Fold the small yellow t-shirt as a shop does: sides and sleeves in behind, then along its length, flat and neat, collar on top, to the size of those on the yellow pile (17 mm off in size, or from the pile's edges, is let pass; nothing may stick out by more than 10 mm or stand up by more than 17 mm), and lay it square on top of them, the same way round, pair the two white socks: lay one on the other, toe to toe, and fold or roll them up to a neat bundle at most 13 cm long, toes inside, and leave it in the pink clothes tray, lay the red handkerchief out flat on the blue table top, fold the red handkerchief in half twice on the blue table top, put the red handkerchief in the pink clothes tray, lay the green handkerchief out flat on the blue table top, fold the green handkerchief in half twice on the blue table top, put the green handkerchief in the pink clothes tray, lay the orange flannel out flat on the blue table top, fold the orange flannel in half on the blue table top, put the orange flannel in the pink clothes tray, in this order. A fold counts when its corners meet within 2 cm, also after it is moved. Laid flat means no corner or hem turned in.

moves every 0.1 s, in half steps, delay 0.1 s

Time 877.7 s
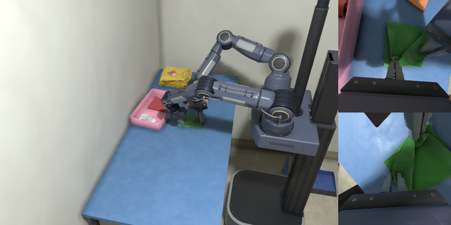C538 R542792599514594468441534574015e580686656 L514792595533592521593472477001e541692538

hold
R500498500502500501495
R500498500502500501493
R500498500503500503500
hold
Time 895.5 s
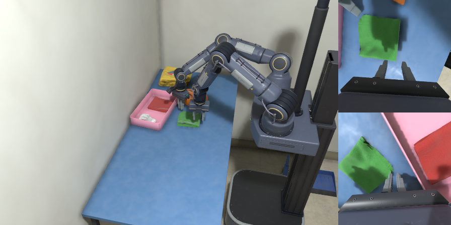C538 R514788630502600490431508572010e578687653 L537781591499600510599502483039e559657549

R529484489499480504500
R532486487501478504506
R533488490501478504500e516482516
R533490490501480504506e517486518
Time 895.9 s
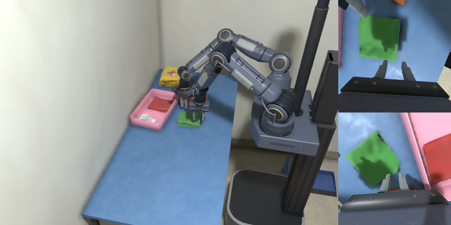C538 R520785627500600491421506561022e581682656 L537781591499600510599502483039e559657548

R533494490503480505500
R532494487503480505500
R528496491501486503500
R521496494499490502500
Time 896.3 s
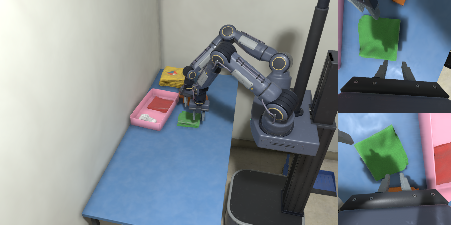C538 R526784625498600492413502549028e584678658 L537781591499600510599502483039e559657548

hold
R503500497500498500503
hold
hold
